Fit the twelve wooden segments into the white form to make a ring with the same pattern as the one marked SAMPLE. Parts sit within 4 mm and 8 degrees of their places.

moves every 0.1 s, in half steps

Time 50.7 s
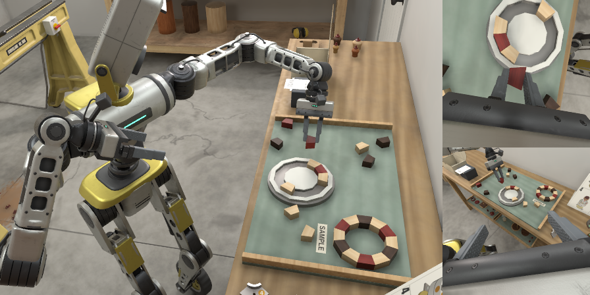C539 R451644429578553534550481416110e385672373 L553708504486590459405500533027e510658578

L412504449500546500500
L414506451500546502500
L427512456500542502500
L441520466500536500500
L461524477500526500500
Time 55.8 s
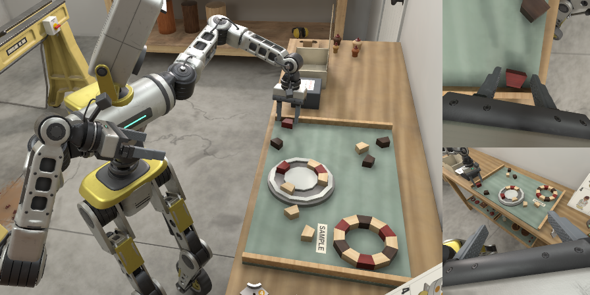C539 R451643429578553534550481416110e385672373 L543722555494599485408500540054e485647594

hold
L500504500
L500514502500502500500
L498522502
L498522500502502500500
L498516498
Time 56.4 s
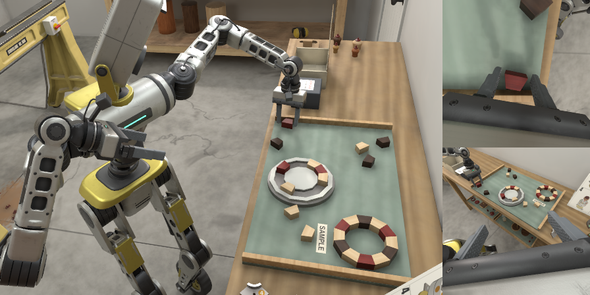C539 R451643429578553534550481416110e385672373 L543725555493599486409500541054e486648594

hold
L500502500500500500480
L502498500
hold
L500498500
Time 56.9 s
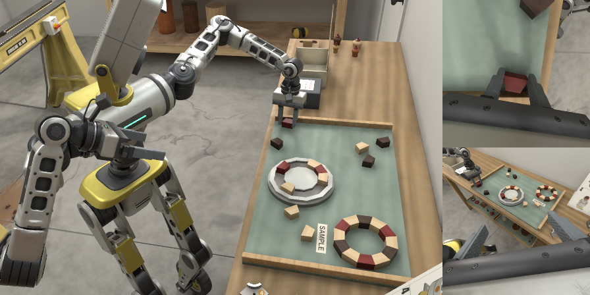C539 R451644429578553534550481416110e385672373 L543726555493599486409499541041e487648594

hold
hold
L500500500498500500490
hold
L500500500500500500500
hold
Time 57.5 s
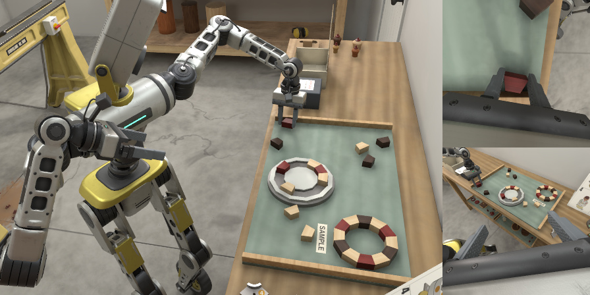C539 R451643429578553534550481416110e385672373 L543726555493599486409500541041e486648594

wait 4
L498500500
hold
hold
hold
L500498496
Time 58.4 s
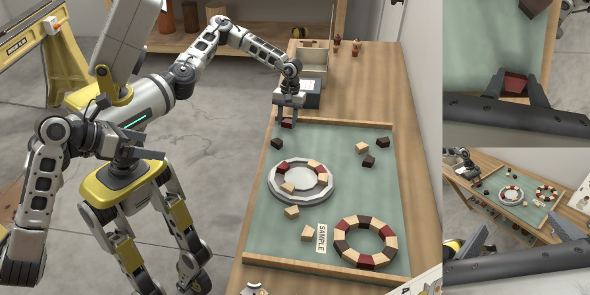C539 R451644429578553534550481416110e385672373 L543726555493599486409500542041e486647594

L498498492
L496498488
L498500486
L498504490
L498504494500500500513
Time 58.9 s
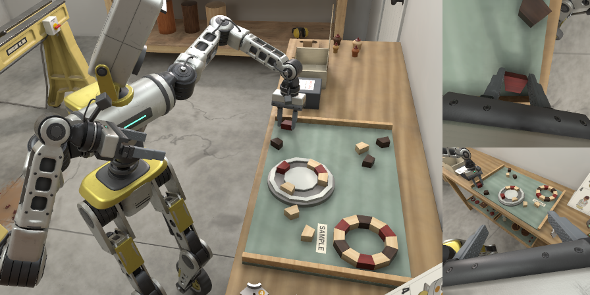C539 R451644429578553534550481416110e385672373 L542726552493599486409500541041e487648594

hold
L500502500
hold
L500500500
L500490500
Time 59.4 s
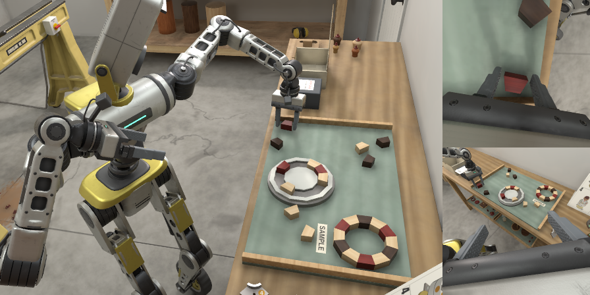C539 R451644429578553534550481416110e385672373 L542726552493599486409500541054e487648594

L500482502
L500478502e492504504
L502476502500496500500
L502474502498486500500
L500474504498472500486
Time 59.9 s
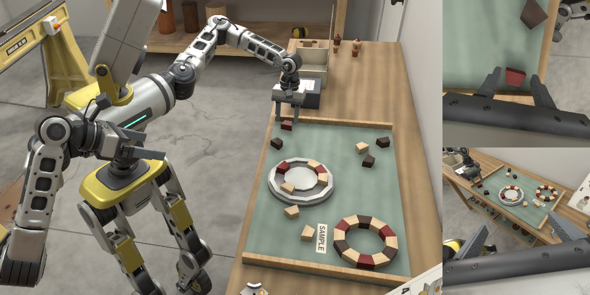C539 R451644429578553534550481416110e385672373 L542720552494599485406500535054e485647595

L500476502496452500500
L500476504494436502500
L500476506492428500500e464490511
L500478508492422498500e460490511
L498486510492420498500e460488509
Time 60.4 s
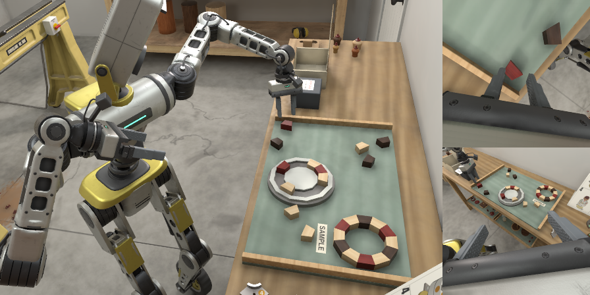C539 R451644429578553534550481416110e385672373 L542714554506598479404501474040e477645597

L498498512492420498500
L500512510492420496500
L502522506494420494500
L504526502494428494500e492486498
L504524500496438496500e502494498
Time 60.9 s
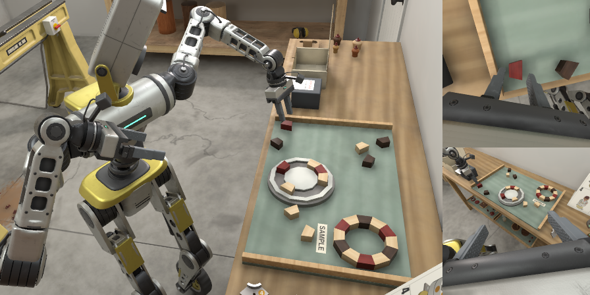C539 R451643429578553534550481416110e385672373 L543718556524596483443500418040e471640598

L504522498496456496500
L504520498498472498500
L502512498500486498500
hold
hold
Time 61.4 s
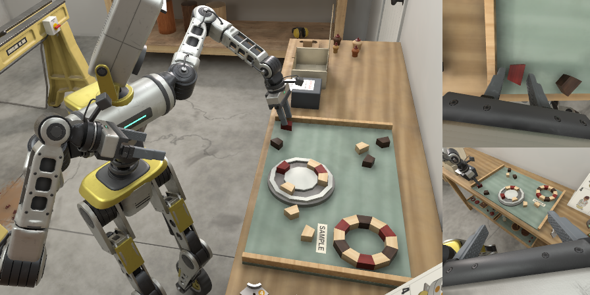C539 R451644429578553534550481416110e385672373 L543722555528595487459500409040e472639597

hold
L502508500
L502516498
L502522498
L504520500
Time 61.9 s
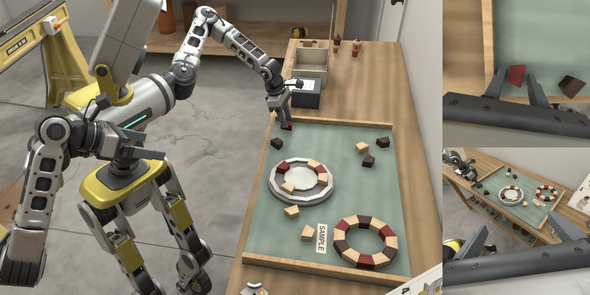C539 R451644429578553534550481416110e385672373 L544725555528595487458500409040e474640597

hold
L500504500500500500480
L500498498
hold
L500498500
hold
L500500500500500500490
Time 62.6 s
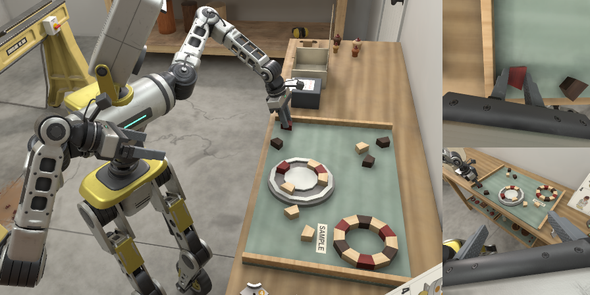C539 R451644429578553534550481416110e385672373 L544726555528595487458500409027e475640597

L500500500
L500498500
L500486500
L500470500
L500448494
L500434486
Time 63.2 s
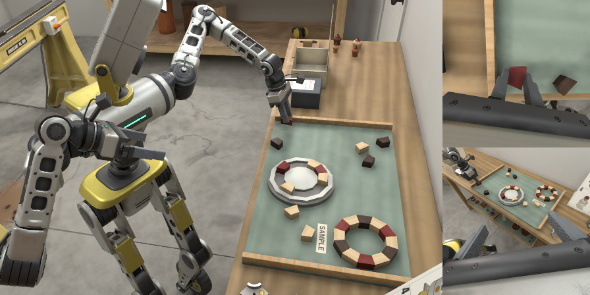C539 R451643429578553534550481416110e385672373 L544719554528595487458500409027e472639597

L499434470500498502500e496498500
L499446454500496502500
L500462434500494500500
L499478418500494500500
L499490400500494500500
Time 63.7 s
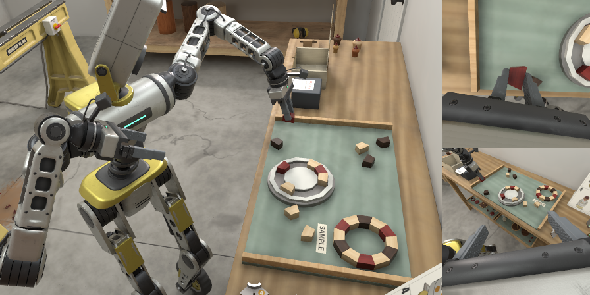C539 R451643429578553534550481416110e385672373 L544706538528595489462501407027e477639595

L498498388500494500500
L496500378498494500500
L496500376498492500500
L498500376500492500500
L498500376500492500500
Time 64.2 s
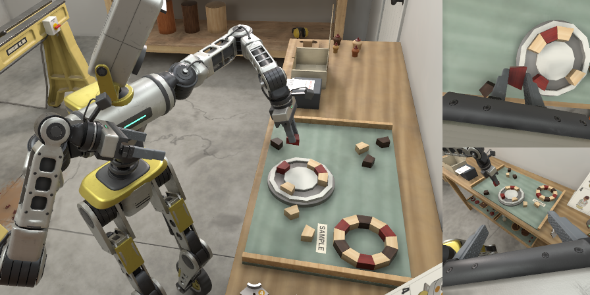C539 R451643429578553534550481416110e385672373 L543706506529595491468500405027e505652583

L498500374498494500500
L498500374498494498500e582576377
L496504374500494498500e568558368
L496508378500494500500e550550372
L495518398500494500500e530538391
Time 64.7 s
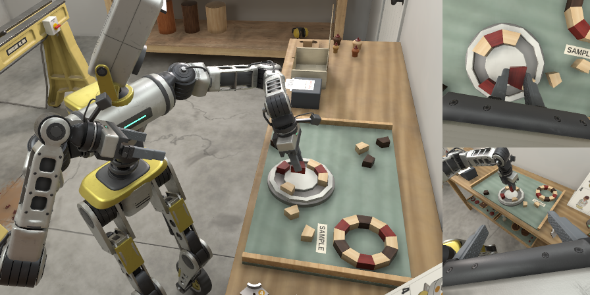C539 R451644429578553534550481416110e385672373 L542708473529595492474500403027e525671551

L495528422500494500500
L498530452
L499530478498498500500
L500518494
hold
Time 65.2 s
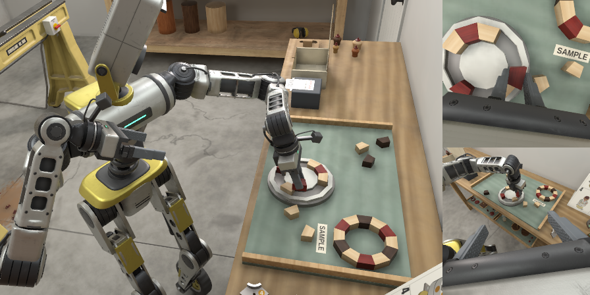C539 R451643429578553534550481416110e384672373 L542714465530595493477500403027e527676539

hold
hold
L500508500
L500516500
L500522502
L500524504500500498500
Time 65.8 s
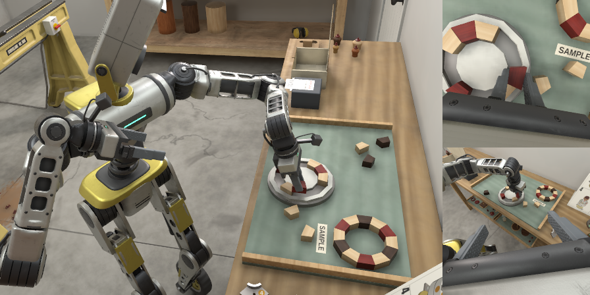C539 R451644429578553534550481416110e384672373 L542717465530595493477500403027e526677539

L498524504
L498522502
L500518502
L502516500
hold
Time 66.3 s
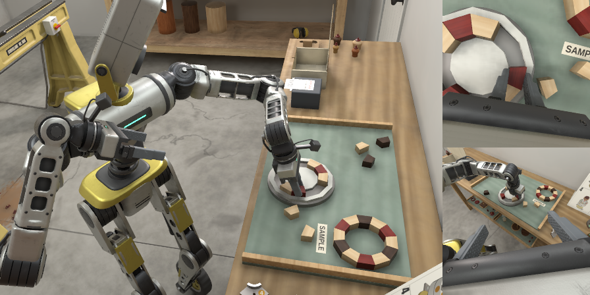C539 R451644429578553534550481416110e384672373 L542722465531595493477500403027e526679541

hold
hold
L500500500500500500513
hold
hold
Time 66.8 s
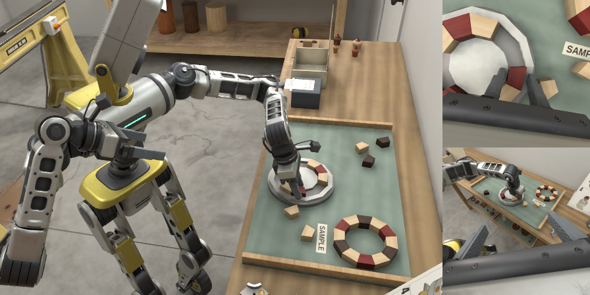C539 R451644429578553534550481416110e384672373 L542722465531595493477500403040e526679541

hold
L498494500
L496482500
L494468498
L490462494500496500500
L485466484500488498500
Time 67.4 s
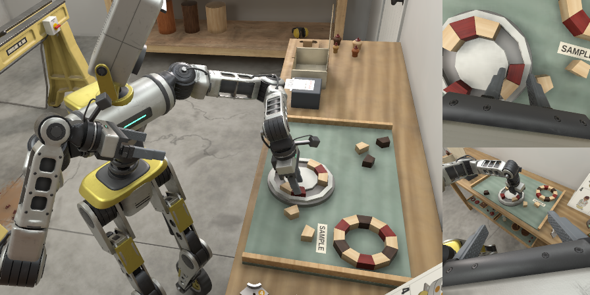C539 R451643429578553534550481416110e384672373 L540717465531595493478500402040e526678539

L483472473500478496500
L481482461500470494500e508496438
L476492451500464492500e508486426
L478500451500460490500e505476422
L483508455500458490500e500478424
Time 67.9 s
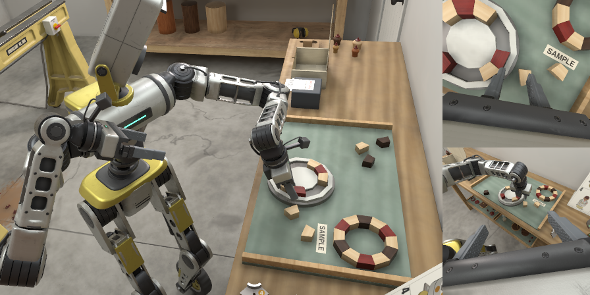C539 R451643429578553534550481416110e385672373 L536713455536593501502500400040e528675523

L489520464502460490500e496482432
L495528474502464492500e494486446
L500532486502472494500e497486468
L504530494500482496500e499486484
L504524500500490498500e500492492
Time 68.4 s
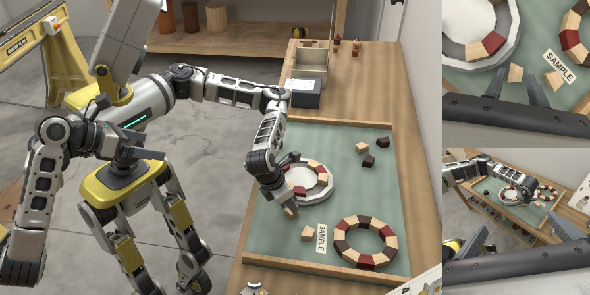C539 R451644429578553534550481416110e385672373 L534719448541590515533500406040e527671510

hold
hold
hold
L502510500
L502518500
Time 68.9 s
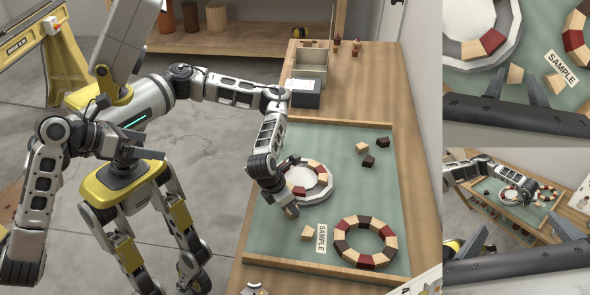C539 R451643429578553534550481416110e385672373 L534722448541590516536500407040e527671510

L504522502
L504518502
L502512502
L500504500500500500480
L500498500
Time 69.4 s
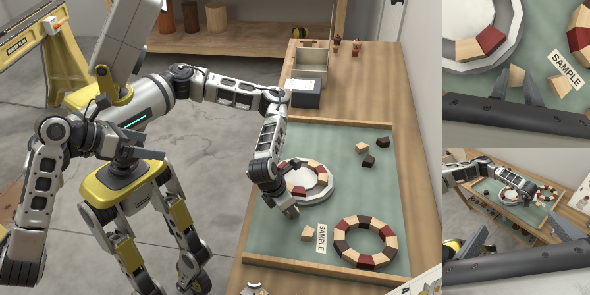C539 R451644429578553534550481416110e385672373 L535726449541590516536500407027e527673511

hold
hold
hold
L500486500500500500490
L500470500
L500452504e508460508
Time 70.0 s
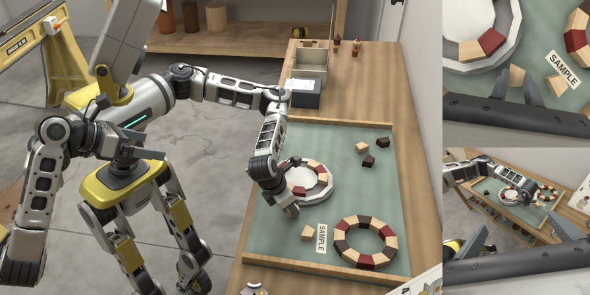C539 R451644429578553534550481416110e385672373 L535722449541590516536500407027e527671511

L502444512e510440512
L503446524500502500500e511442526
L505456538e511448538
L506468550500502502500e508456550
L508476562500502502500
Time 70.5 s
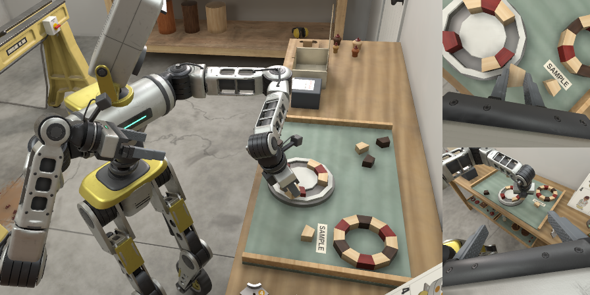C539 R451644429578553534550481416110e385672373 L536710456541590515535500406027e530657518

L508486574500504500500
L511494584
L511498588502504500500
L511500588
L511502588500504500500
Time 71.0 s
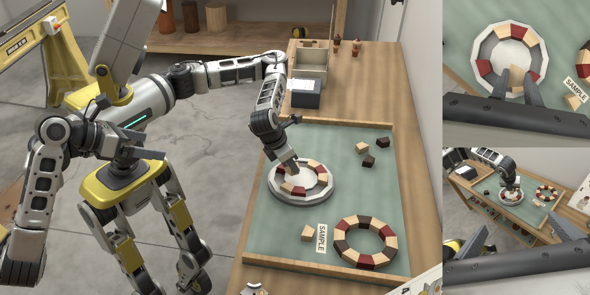C539 R451643429578553534550481416110e385672373 L538708476542590514531500405027e529656541

L511506586
L511514580500502500500
L508520570502502500500
L505522546
L503522524
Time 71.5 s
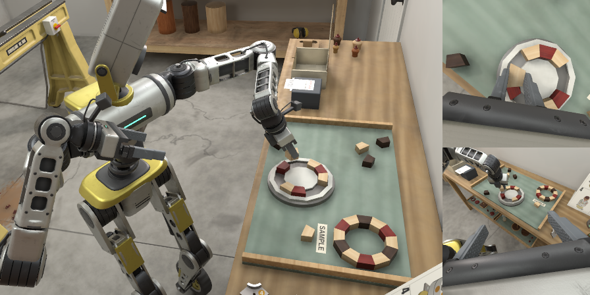C539 R451643429578553534550481416110e385672373 L541712497542590513529500404027e521658562

L500514508
L500504502500502500500
hold
hold
L500508500
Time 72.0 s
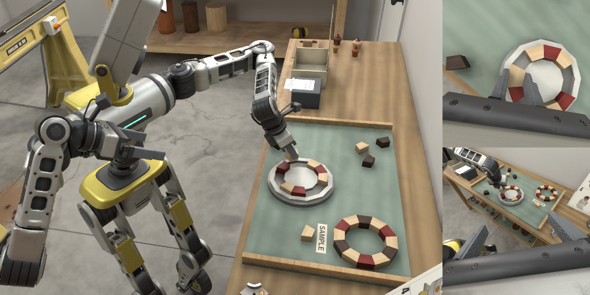C539 R451643429578553534550481416110e385672373 L541713498542590513528500404027e521659563

L500516500
L500522498
L500524494
L500524494
L500524498
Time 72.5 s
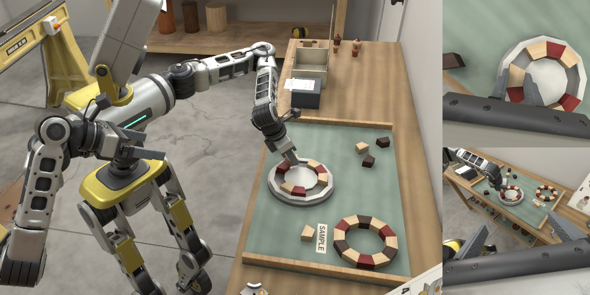C539 R451644429578553534550481416110e385672373 L541719497542590513528500404027e521660562

L500520500
L500514500
L500508500
hold
L500502500
hold
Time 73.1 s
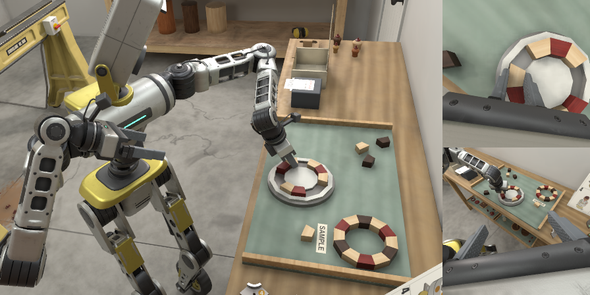C539 R451643429578553534550481416110e385672373 L541722497542590512528500404027e522661562

L500502500500500500513
hold
L500500500
hold
L500496500
L498486498
